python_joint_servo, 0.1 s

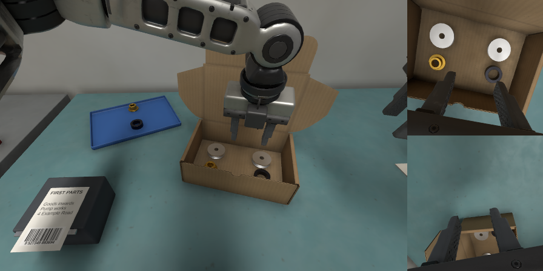R joints 113 56 -89 110 -80 99 -33, 425 -238 223, 17 -1 -99, -98 3 -17, 41. L joints 115 11 -108 95 104 -73 78, 436 -14 134, 18 -1 -98, -3 -100 1, 53. Torso joints 307. Base. Head 12 42. Camera 121 18 407, 73 16 -67, 21 -98 0
right.servo_j([1.968, 0.971, -1.556, 1.911, -1.388, 1.723, -0.583])
right.gripper.move(0.041)
left.servo_j([2.013, 0.187, -1.891, 1.661, 1.819, -1.277, 1.366])
left.gripper.move(0.053)
torso.move(0.307)
base.move(0.000, 0.000, 0.000)
head.move(0.216, 0.734)

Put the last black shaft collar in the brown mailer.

left.servo_j([2.018, 0.362, -1.919, 1.715, 1.800, -1.288, 1.247])
